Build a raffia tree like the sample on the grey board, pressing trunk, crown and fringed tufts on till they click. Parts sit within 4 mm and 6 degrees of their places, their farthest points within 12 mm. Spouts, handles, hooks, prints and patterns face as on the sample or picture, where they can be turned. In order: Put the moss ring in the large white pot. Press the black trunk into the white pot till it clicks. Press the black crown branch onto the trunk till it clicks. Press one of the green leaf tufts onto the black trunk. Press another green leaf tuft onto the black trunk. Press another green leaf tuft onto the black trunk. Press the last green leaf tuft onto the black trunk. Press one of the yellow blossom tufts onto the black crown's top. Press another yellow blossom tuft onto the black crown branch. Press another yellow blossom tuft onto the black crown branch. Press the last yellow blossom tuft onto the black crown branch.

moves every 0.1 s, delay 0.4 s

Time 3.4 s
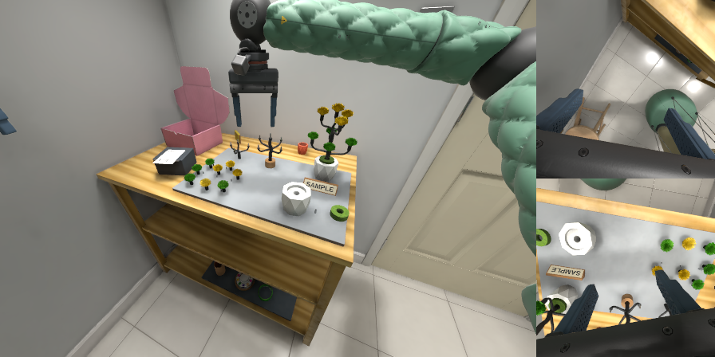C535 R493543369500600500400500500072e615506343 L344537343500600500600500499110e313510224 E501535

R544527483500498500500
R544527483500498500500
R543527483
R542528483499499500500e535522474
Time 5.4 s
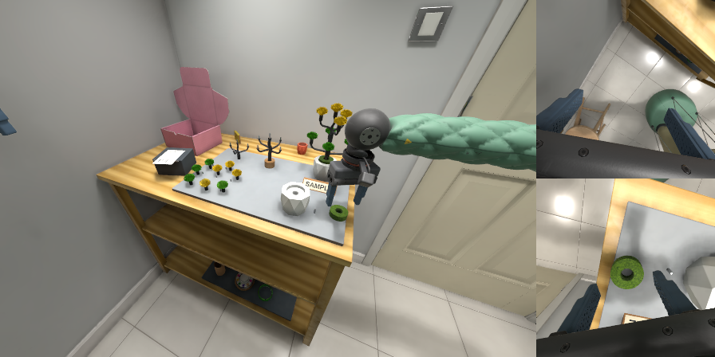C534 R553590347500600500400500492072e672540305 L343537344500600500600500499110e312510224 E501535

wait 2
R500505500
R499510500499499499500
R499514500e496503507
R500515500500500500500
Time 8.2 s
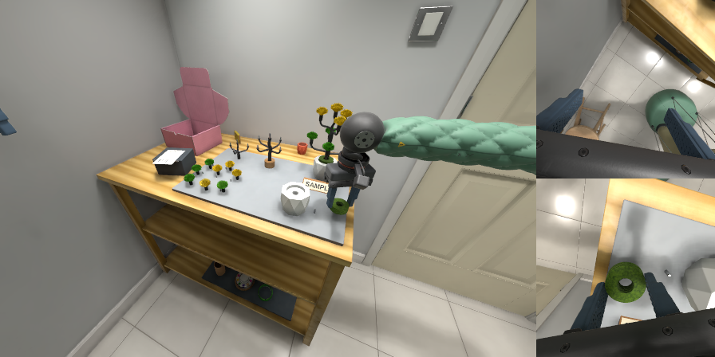C534 R550590347500600500400500491051e670540308 L343537344500600500600500499110e312510224 E501535

R457482509500500501500e461486535
R459489508e462490532
R471500505e473497523
R485508503
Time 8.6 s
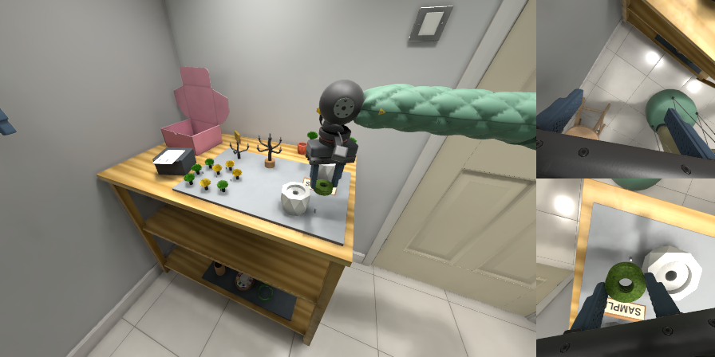C535 R535576351501600500400501491051e659530319 L343537344500600500600500499110e312510224 E501535

R496508500
hold
hold
hold
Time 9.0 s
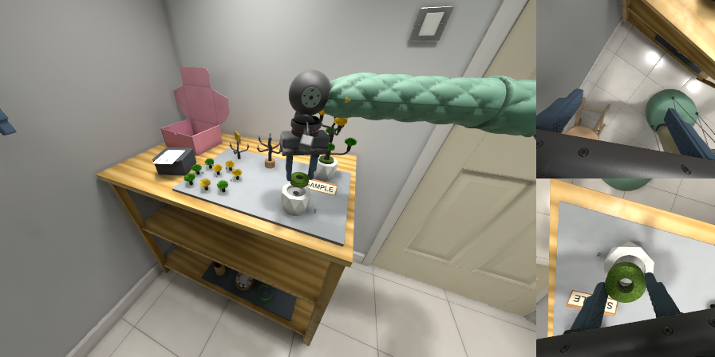C535 R520574354500600500400500491051e645524331 L343537343500600500600500499110e313510224 E501535

R500505500
R501511500
R501513499
R501512499
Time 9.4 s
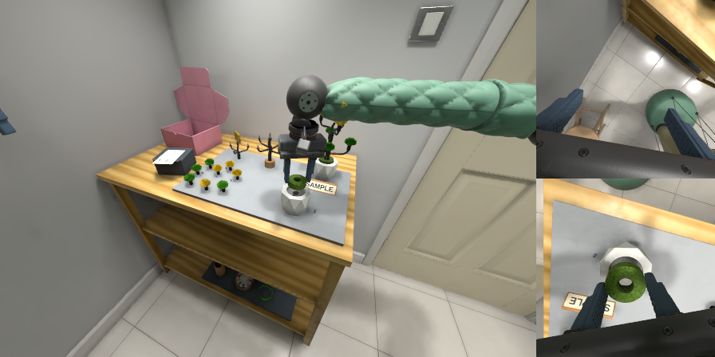C535 R520575354500600500400500491051e644525332 L343537343500600500600500499110e313510224 E501535

R501510499
R501508499
R501504499
R501501499
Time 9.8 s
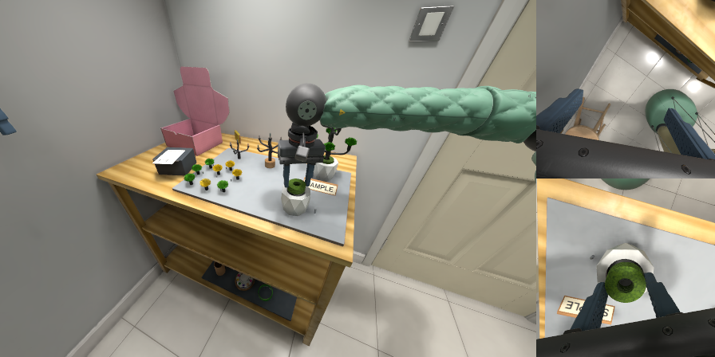C535 R520580354500600500400500491051e644528333 L343537343500600500600500499110e313510224 E501535

hold
hold
R501499499500500500521
hold
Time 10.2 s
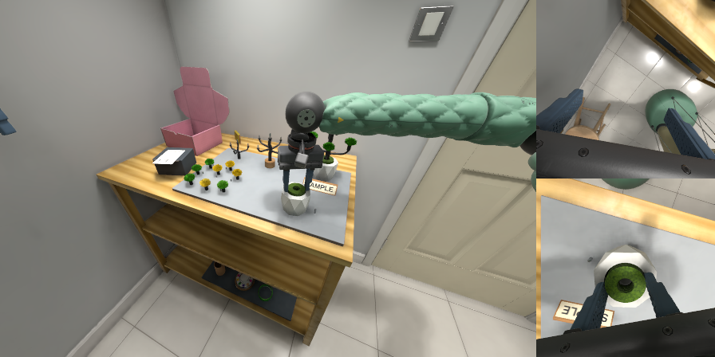C535 R520583354500600500400500491051e644530333 L343537343500600500600500499110e313510224 E501535

hold
hold
hold
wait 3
R500492501500501500500
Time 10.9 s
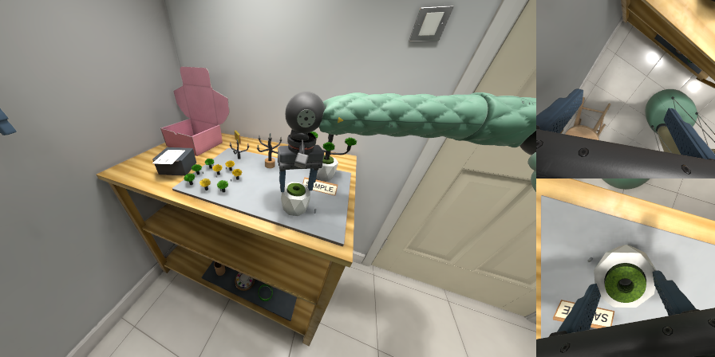C535 R520584354500600500400500491072e644530333 L343537343500600500600500499110e313510224 E501535

R499485505501504500460e495491502
R495480517502509500460e489487505
R490480530503513500460e483488510
R487481540504516500500e478489513
R486482546504517500480e474489515
R486484547504517500500e472491516
